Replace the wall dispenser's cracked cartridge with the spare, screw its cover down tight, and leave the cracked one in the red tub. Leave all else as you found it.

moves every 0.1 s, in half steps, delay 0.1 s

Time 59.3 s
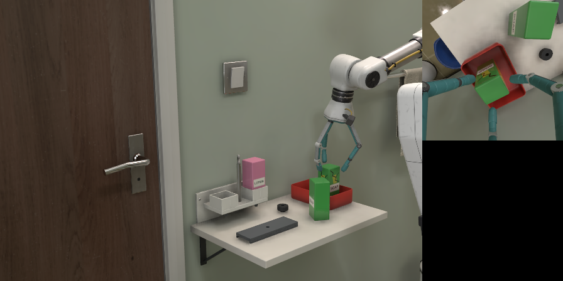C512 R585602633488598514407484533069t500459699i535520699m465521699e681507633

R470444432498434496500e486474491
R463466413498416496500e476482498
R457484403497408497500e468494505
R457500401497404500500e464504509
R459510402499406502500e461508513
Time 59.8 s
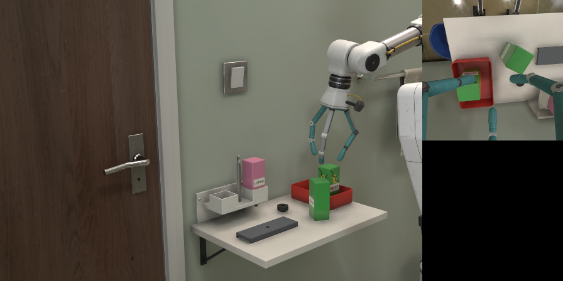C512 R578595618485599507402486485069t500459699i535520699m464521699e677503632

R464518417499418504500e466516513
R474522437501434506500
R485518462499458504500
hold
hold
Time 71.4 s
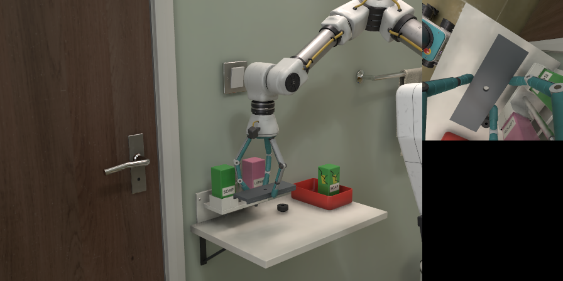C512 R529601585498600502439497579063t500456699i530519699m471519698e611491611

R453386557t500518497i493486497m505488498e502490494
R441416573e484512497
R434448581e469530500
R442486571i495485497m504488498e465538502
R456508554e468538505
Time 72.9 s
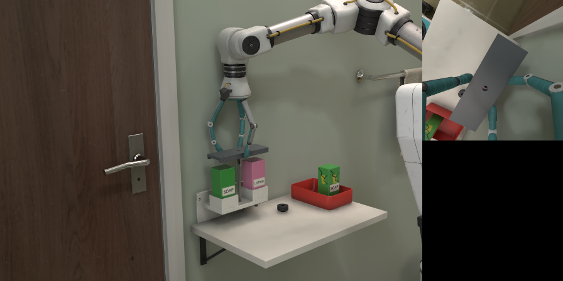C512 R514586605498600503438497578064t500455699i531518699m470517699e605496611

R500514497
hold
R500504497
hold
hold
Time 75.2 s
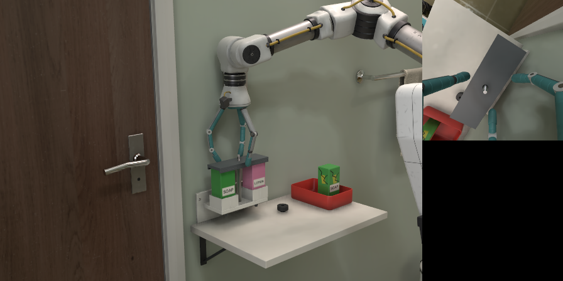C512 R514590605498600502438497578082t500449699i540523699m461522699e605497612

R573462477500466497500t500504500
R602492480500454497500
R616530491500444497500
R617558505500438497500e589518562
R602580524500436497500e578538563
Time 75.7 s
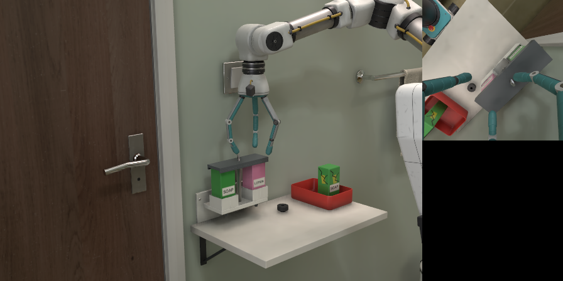C512 R531585602498600502418497557082t500452699i541524699m459523699e622493620

R585594538498436496500e562554560
R564606552498438496500e546568558
R546612561500438497500e532576552
R529612560498438499500e520578545
R518606551498442499500
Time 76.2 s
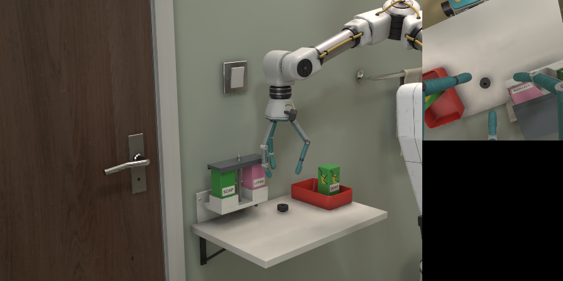C512 R546604610499600501402499520082t500452699i541524699m459523699e632502629

R508584535500452500500
R503562518501464498500
R499534507
hold
hold
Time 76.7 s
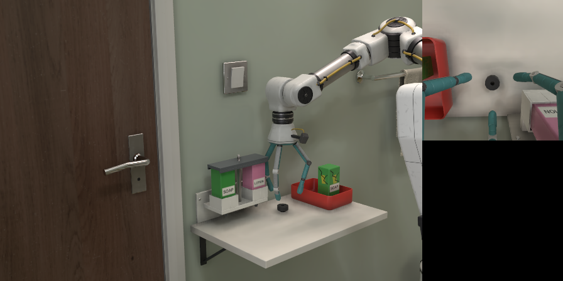C512 R548621618500600500401500487082t500452699i541524699m459523699e632514635

hold
hold
R500512497t500506500i495497500m505497500
R500528497t500511500i490494500m510495500
R500540497t500512500i490494500m510494500
R498542499t500505500i496498500m504498500
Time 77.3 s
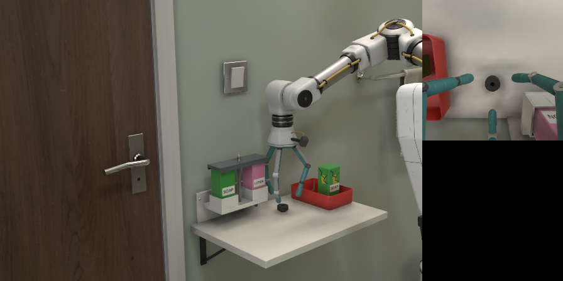C512 R548623618500600500401500486071t500458699i536521699m464521699e631515635

R498538499t500505499i494497499m506497499e490518502
R500532497t500502500i498499500m501499500
R500520497t500504500i496498500m503498500
Rt500503500i496498500m504498500
Rt500509498i489493498m511494498
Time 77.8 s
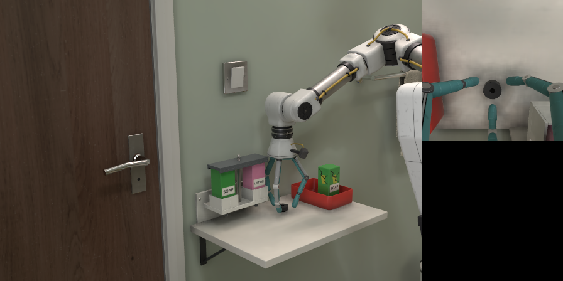C512 R548631618500600500401500487052t500468699i528516699m471516699e629519635

Rt500501500i500499500m500500501
Rt500498501i503502501m497501501
hold
Rt500505501i495497501m506497501
Rt500511500i490494500m510495500
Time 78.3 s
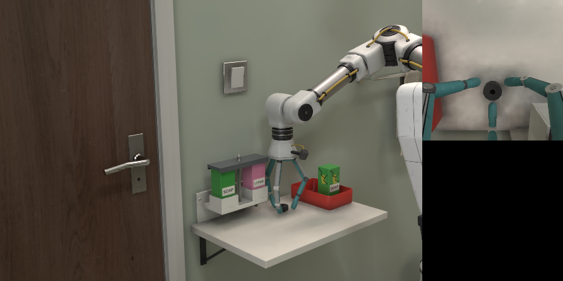C512 R548631618500600500401500487049t500469699i526516699m473515699e629519635

Rt500512500i490494500m511494500
Rt500504499i495497499m505497499
Rt500507498i491495497m509495497
Rt500511496i486492494m514492494
Ri487492495m513492495
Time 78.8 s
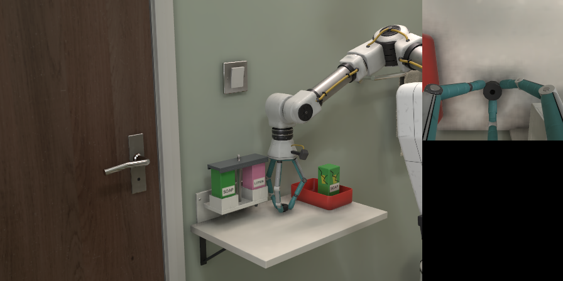C512 R548631618500600500401500487027t500480699i517510699m483510699e629519635

hold
R500486497i487493496
R500462497
R500430497
R500398497
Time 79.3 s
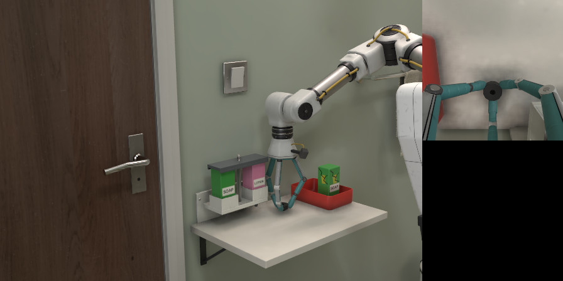C512 R548630618500600500401500487026t500481699i517510699m483510699e630518635

R500374497500498500500e529440487
R500360497e525434482
R495356491500484500500e522436479
R488358477500462500500e509448479
R472366462500436500500e488460477
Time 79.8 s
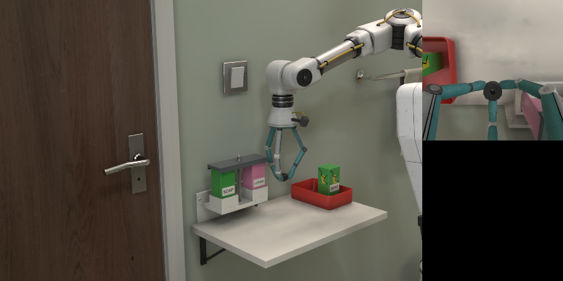C512 R548605618500600500401500484026t500481699i517510699m483510699e635506633

R453378447501414498500e463474475
R430398438501400498500e437488472
R406422434501394498500e412506469
R389450440498392499500e391520463
R377478454498392499500e381538460
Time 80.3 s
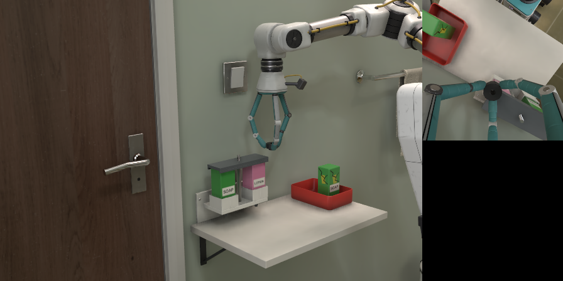C512 R538582608500600501426500433026t500481699i517510699m483510699e627500627

R389502469500402500500e395544464
R416520483502418501500
R449522492502444501500
R476514498502468501500
R490506500
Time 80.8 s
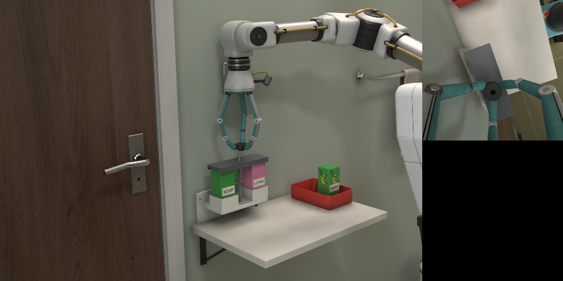C512 R517582602501600500484500401026t500481699i517510699m483510699e607509620

hold
hold
hold
R503502497
R503506497
R503510497
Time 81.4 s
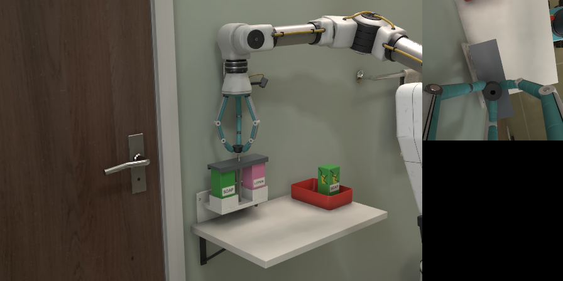C512 R516582603500600500488500401026t500481699i517510699m483510699e607509620

R501516498
R500520497
R500522497
hold
hold
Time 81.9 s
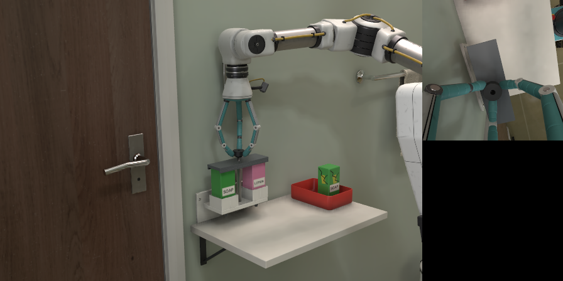C512 R516587603500600500488500401026t500481699i516510699m483510699e606512621

hold
hold
R500500497500514500500t500513496i483489493m519490493
R500500497502532501500t500514496i482488493m520489493e501490496
R501500496505568507500i481488492m520489492
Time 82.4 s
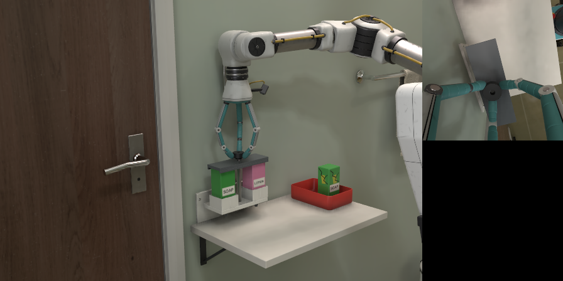C512 R516587603500600500481500402026t500481699i517509699m484510699e607511621

R503498493508600512500e515460491
R503498493510624519500e519452490
R505498491511634524500i480490493m518488493e520446485
R503498490507636526500e518450484
R502498491503636528500e514452480
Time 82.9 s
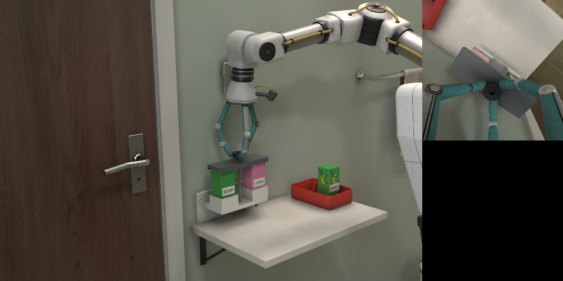C512 R516587602493599509421500439026t500481699i516509698m483510699e610503619

R501498493495636525500t500515495m520487492e506458477
R499498494491636524500
R500496497487636523500
R500496497485636521500t500513496i482488493m522487490e499472479
R500496497485636521500
